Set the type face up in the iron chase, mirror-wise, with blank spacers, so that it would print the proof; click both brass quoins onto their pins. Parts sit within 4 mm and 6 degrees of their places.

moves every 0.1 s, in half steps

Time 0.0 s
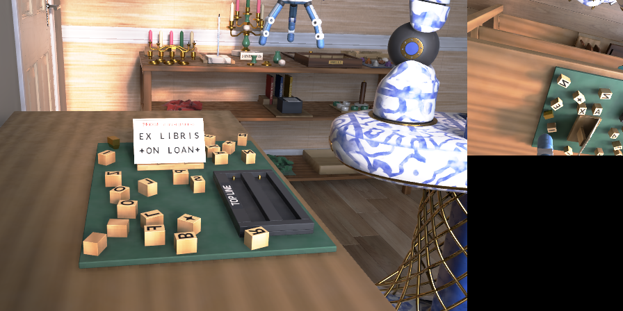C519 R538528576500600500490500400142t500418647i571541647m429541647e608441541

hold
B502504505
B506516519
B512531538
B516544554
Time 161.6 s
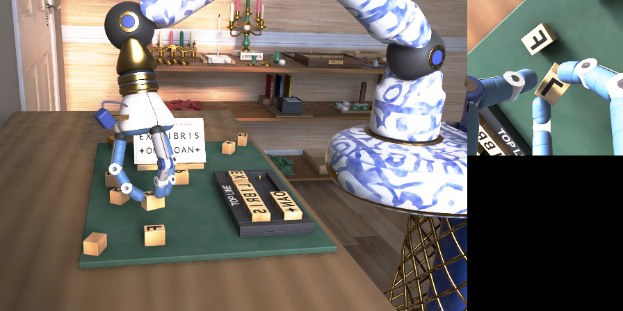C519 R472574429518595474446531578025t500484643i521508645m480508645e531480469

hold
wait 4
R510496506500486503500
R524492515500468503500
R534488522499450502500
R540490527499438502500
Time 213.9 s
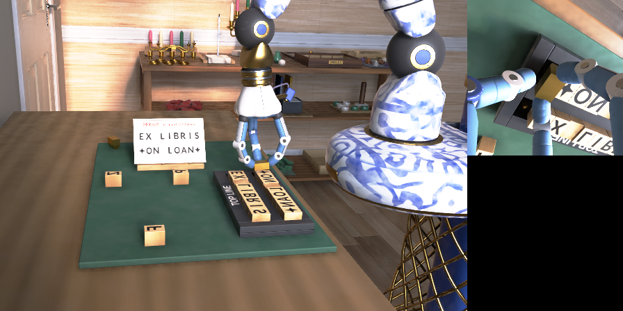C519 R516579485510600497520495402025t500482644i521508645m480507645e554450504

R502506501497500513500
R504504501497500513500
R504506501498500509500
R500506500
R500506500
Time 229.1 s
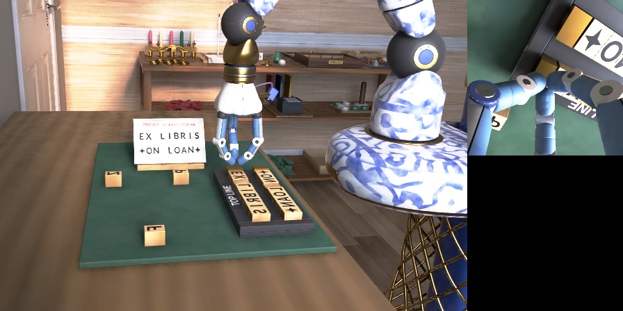C519 R504577480500600500520500402003t500492646i508505645m491505645e552451500

R500502500t500504498i494497497m505497497
R499506502t500508496i491495494m509495494
R499512502t500498501i502501501m499501501
R500516500m498501502
R500516500i502501502
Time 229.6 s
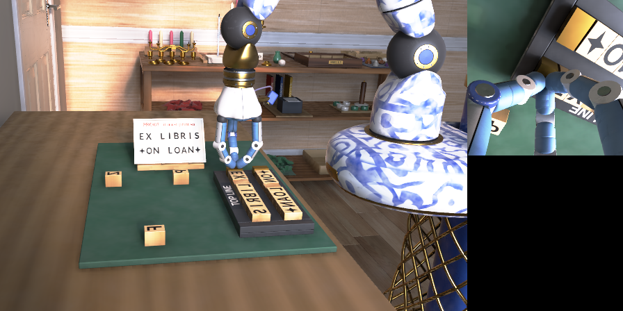C519 R504579480500600500520500402002t500491646i508505646m492505646e551452500

R502516501
R502522501
R502528501t500498501m499500501
R500530500t500499501
R500532500t500502499i496497498m504498498
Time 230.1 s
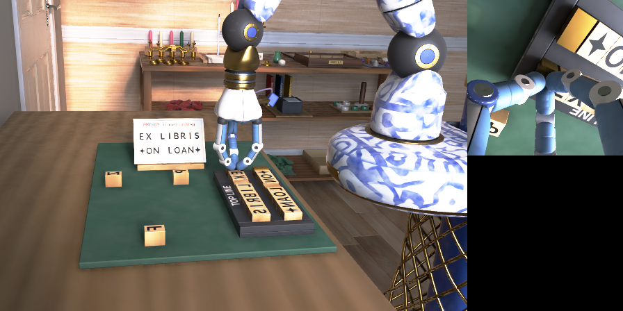C519 R504579480499600500520501402002t500491645i508505645m492505645e550452499

R497502500500500500500t500506498i492495496m508495496
Rt500507497i490494495m509494495
hold
hold
R500500500m508496495
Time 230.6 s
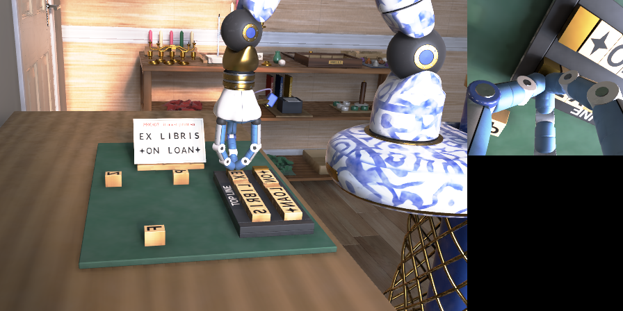C519 R504580480499600501520501402000t500493645i506504645m494504645e550453500

Rt500493502i507504502m494504502
R504502501498500499500
R504498501
R503490503t500494502m496503502
R513484503i504502501m497502501
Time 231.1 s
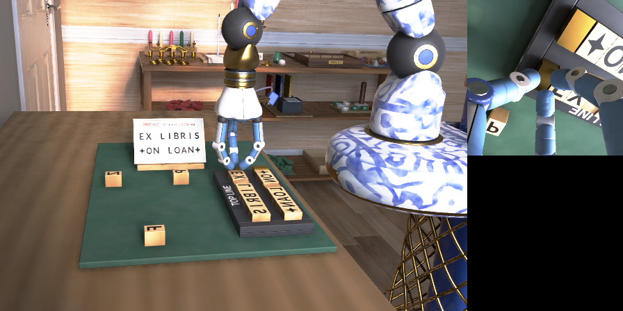C519 R504578481500600500520500402013t500485647i512507646m488507647e551452500

R533482507t500499500i501501500
R551488512t500503500i498499500m502499500
R558496513t500505498i495497498m505497498
R546504511t500502500i499499500m502499500
R529512506t500501500i500499500m501499500
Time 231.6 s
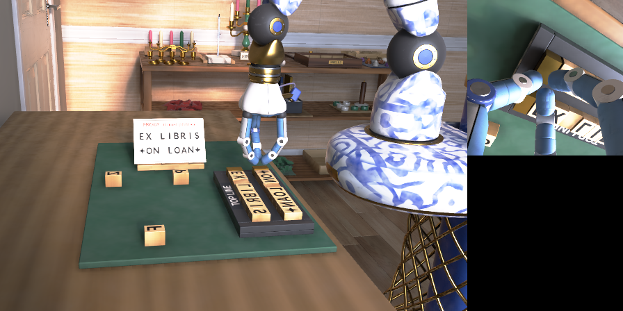C519 R516577483499600500520500402008t500488646i511506646m490506646e560448501

R511516502t500503499i496498498m504498498
R504518501t500502500i499500500m501499500
R500518500t500501500i499500500m501499500
R500518500t500503498i496498498m504497498
R500524500t500507497i492496496m508495496
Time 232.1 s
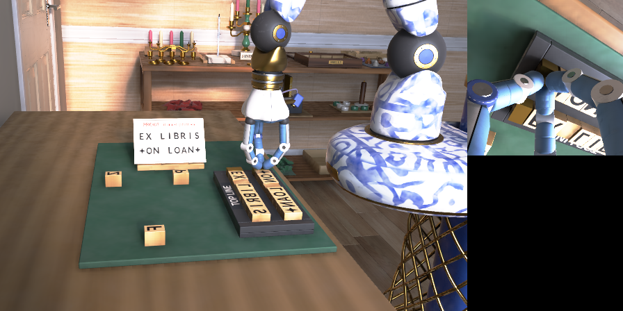C519 R517580483499600500520500402002t500490645i508504644m493504644e558448501

R502528501i492496496m509495496
R500528500t500506497m507496497
R501528498
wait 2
R501514498
R501500498t500503499i497499499m503499499
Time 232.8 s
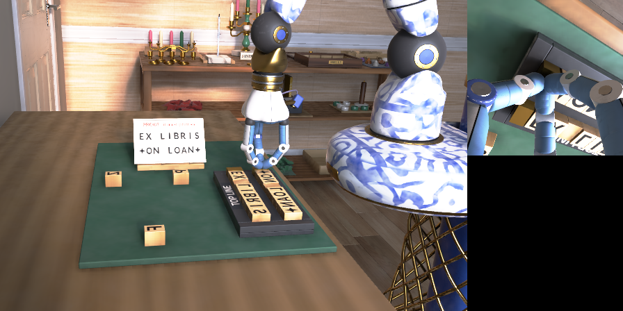C519 R517580483499600500520500402000t500491644i506503643m495503643e558449500

R501490498t500498501i502502502m497502502
R501482498t500494502i507505503m492505503
R499482502t500488502i511507503m488508503
R498490506t500484501i515509502m485509502
R498496506t500486500i513507500m487508500
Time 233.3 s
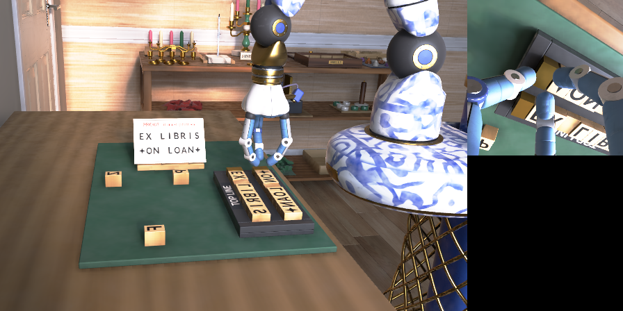C519 R517577484500600500520500402024t500479647i517510647m483510647e560447501

R499498507t500492500i508505500
R498498509m496502500
R498498509
R498498509
R499500507
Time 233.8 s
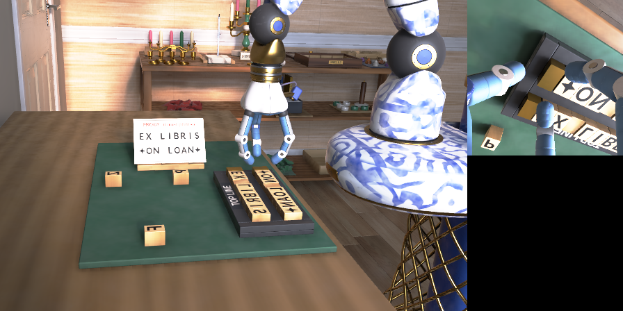C519 R516576486500600500520500402041t500471647i525514646m475514646e561447502

R499500504
R500500503
hold
hold
hold
R500512500
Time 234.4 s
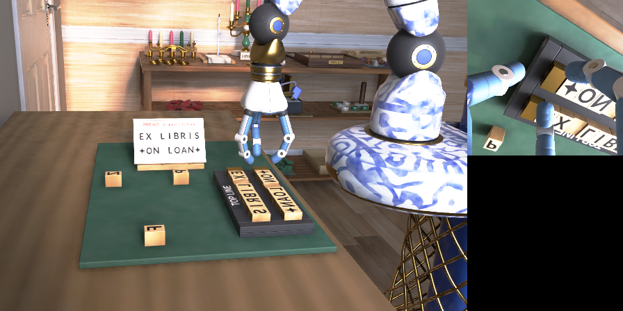C519 R516576486500600500520500402041t500471647i525514646m475514646e561447502

R500522500500500497500t500503500i498499500m502499500
R500524500t500505500i496498500m504498500
R499518502t500505500m504498500
R500510500t500505500i496497500m504498500
Rt500505500i496497500m499500500
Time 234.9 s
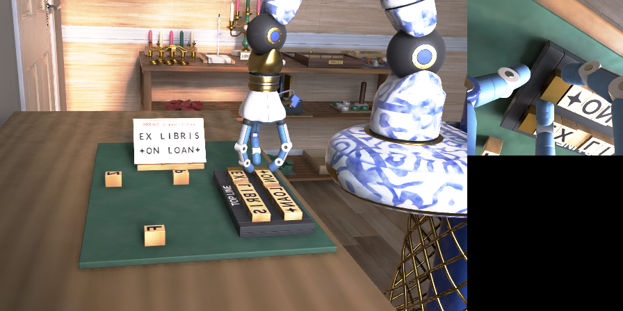C519 R516581487501600500520499402033t500477647i521512647m478513647e556449502

Rt500501500i499499500m502499500
Rt500501499i498499499m504499499
Rt500500499
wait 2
R500496500
hold
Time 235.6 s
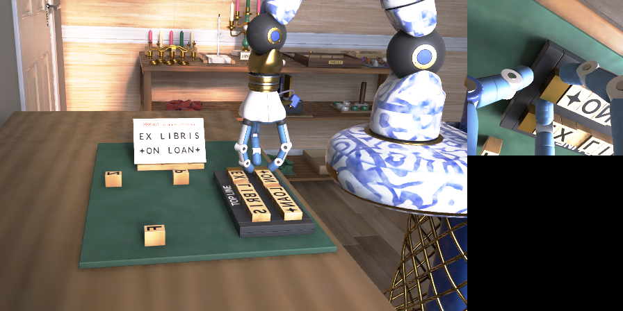C519 R516581486501600500520499402030t500479646i521511647m478512647e556449502

R502496501
hold
R500498500
hold
Rm503499499
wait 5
Rt500499500m502500499
Rt500496501i502502500m499501500
Rt500493501i504503500m497502500
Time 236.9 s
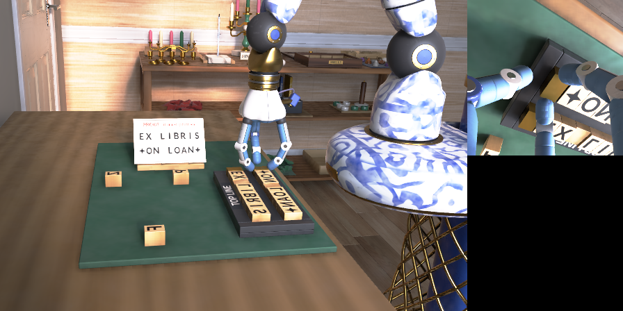C519 R516580486501600500520499402031t500478646i520511646m478512647e557449502

Rt500493500i505503500m496503500
hold
Rt500498500
R500498500
R500494500
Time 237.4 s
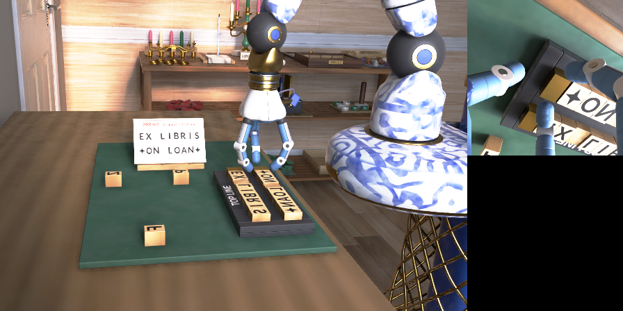C519 R516580486501600500520499402042t500471646i525514646m475515647e557449502

R500484500
R500476500
R477476496
R444486489
R432498487500500500500
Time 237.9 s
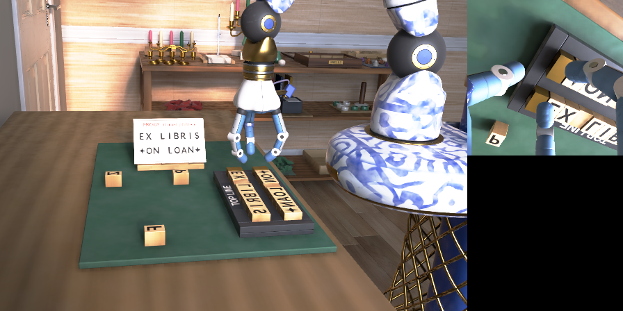C519 R511576485501600500520500402042t500471647i525514646m474515647e557449503

R447504488
R470504492500500503500
R487502497
hold
hold
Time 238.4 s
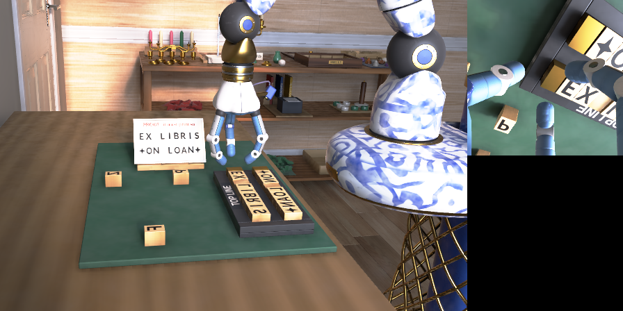C519 R503577484500600500520500402042t500471647i525514646m474515647e552451502

R502512501
R500522500t500503500i498499500m502499500
R500524500t500505500i496498500m504498500
R500516500t500505500m504498500
R501510498t500505500i496498500m504497500
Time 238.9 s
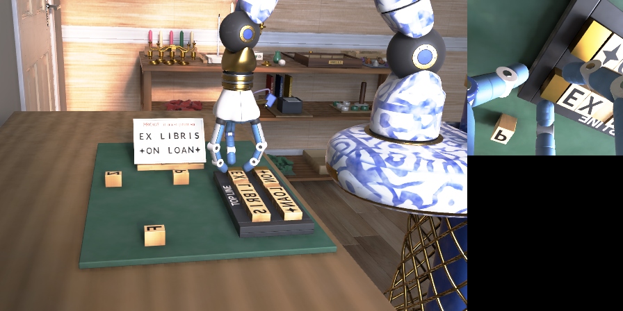C519 R504581484500600500520500402035t500475647i522513646m477513647e549453502

Rt500505500i496498500m504497500
R500500500t500501500i500501500m501500500
Rt500500499i498499499m503499498
Rm503499498
hold
R500498500m503499499
R500496500
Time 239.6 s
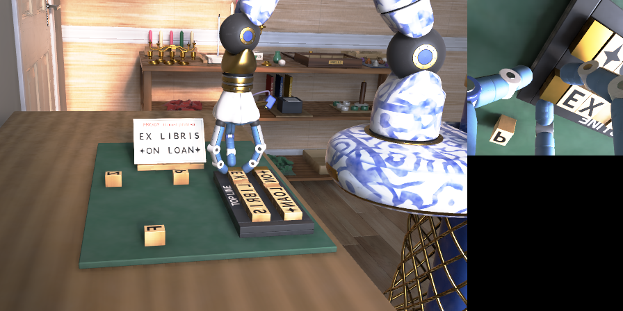C519 R503581484500600500520500402031t500478646i521512646m478512646e549453501

R500494500
R502494501
hold
Ri499500500
R500500500
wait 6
Rm501500500
Rt500497500i502502500m499501500
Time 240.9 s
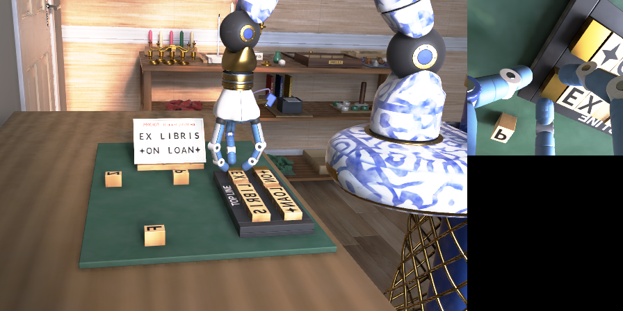C519 R504580484500600500520500402029t500478646i520511646m479511646e550453502

Rt500494501i505503501m496503501
Rt500493501i505503501m496503501
Rm496503501
Rm498501500
R500498500
R500494500
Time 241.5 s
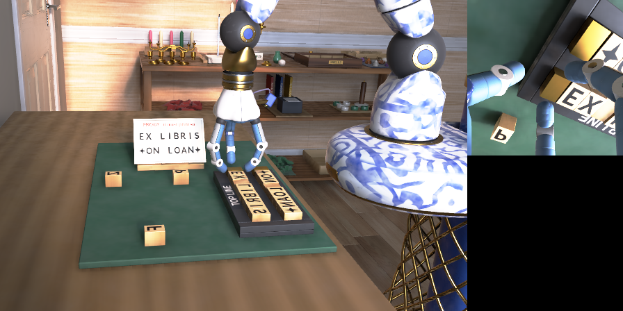C519 R504580484500600500520500402042t500471647i525514647m475514647e550453502

R500484500
R500476500
R506470500
R511468499i501501500
R521466497t500494500i506504500m495503500
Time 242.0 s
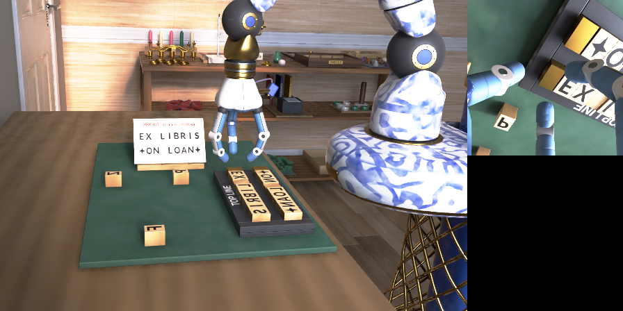C519 R505574484500600500520500402042t500471647i525514647m475514647e555450502

R528462495t500489500i510506500m490506500
R532458493t500484500i514508500m486508500
R532458493t500484500i514508500m486508500
R534460495
R534462495t500495500
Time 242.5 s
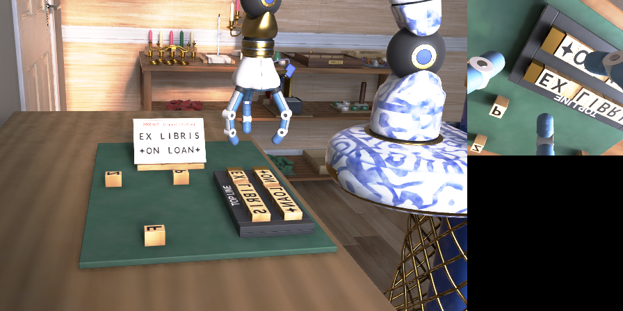C519 R512564482500600500520500402080t500451647i541524647m459524647e568445502

R536462494
R538464493
R538466493
R534472495
R525480495
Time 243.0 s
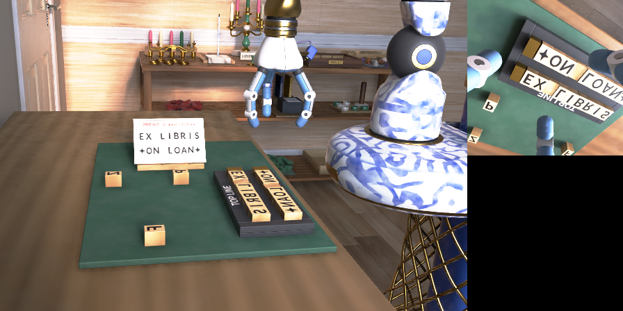C519 R522555480500600500520500402084t500450647i543525647m457525647e583442501

R518488497
R510494498
hold
hold
hold
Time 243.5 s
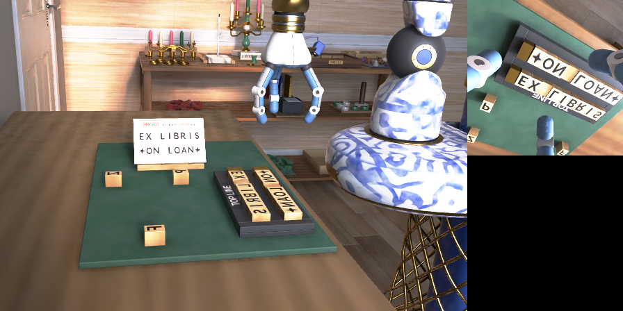C519 R525553480500600500520500402084t500450647i543525647m457525647e586441501

hold
hold
hold
hold
hold
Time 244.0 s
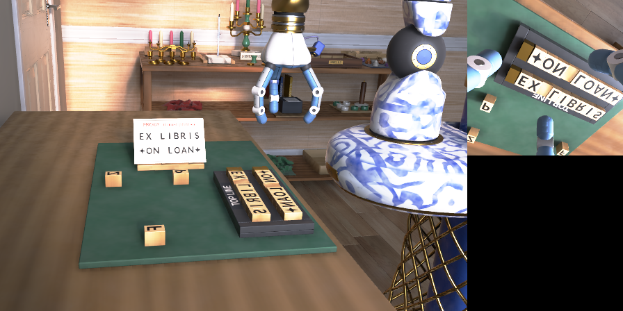C519 R525553480500600500520500402084t500450647i543525647m457525647e586441501

done
